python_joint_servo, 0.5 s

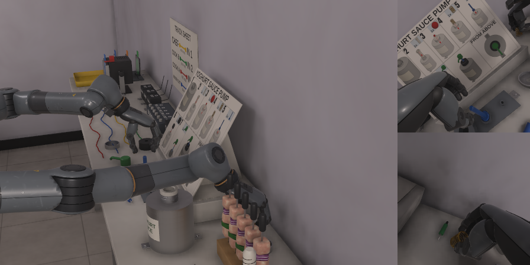R joints 82 18 -82 38 60 -58 65, 807 -82 862, 0 1 -100, 96 -29 0, 21, tips 17 26 124, 25 64 125, 6 62 125, -14 59 121. L joints 32 78 -27 120 58 -70 48, 588 299 954, 1 0 -100, -100 0 -1, 39, tips 17 -19 124, 26 -74 125, 6 -74 125, -15 -74 121. Torso joints 571. Camera 417 -1247 1600, 20 91 -36, 97 -23 -3
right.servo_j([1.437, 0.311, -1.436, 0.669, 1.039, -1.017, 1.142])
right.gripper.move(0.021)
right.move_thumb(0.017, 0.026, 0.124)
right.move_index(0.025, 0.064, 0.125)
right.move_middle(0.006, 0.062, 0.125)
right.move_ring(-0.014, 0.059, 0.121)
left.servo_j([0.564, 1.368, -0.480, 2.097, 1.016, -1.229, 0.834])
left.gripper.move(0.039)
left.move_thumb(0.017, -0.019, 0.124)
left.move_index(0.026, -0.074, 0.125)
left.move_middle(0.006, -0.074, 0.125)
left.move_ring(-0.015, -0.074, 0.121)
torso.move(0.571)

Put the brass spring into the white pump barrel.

right.servo_j([1.476, 0.364, -1.454, 0.746, 1.072, -1.052, 1.160])
right.gripper.move(0.004)
right.move_thumb(0.018, 0.037, 0.121)
right.move_index(0.024, 0.056, 0.123)
right.move_middle(0.006, 0.059, 0.124)
right.move_ring(-0.014, 0.056, 0.121)
left.servo_j([0.558, 1.368, -0.481, 2.099, 1.011, -1.225, 0.837])
left.move_middle(0.006, -0.075, 0.125)
torso.move(0.574)
